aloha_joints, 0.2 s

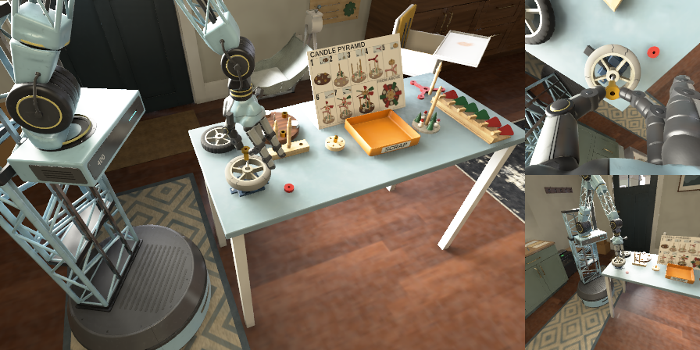R joints -20 22 -8 130 6 29 34, 530 111 174, 0 0 -100, 90 -44 0, 21, tips 0 -23 175, 30 108 170, 0 21 178, -30 110 169. Torso joints 544. Base. Camera 696 -636 803, -11 70 -70, 99 13 -3
[-0.356, 0.382, -0.138, 2.263, 0.101, 0.506, 0.598, 0.14, 0.000, -0.023, 0.175, 0.030, 0.108, 0.170, 0.000, 0.021, 0.178, -0.030, 0.110, 0.169, 0.544, 0.000, 0.000, 0.000]

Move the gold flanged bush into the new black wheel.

[-0.412, 0.360, -0.160, 2.292, 0.108, 0.480, 0.694, 0.04, 0.000, -0.006, 0.169, 0.030, 0.110, 0.168, 0.000, -0.006, 0.166, -0.030, 0.109, 0.170, 0.544, 0.000, 0.000, 0.000]
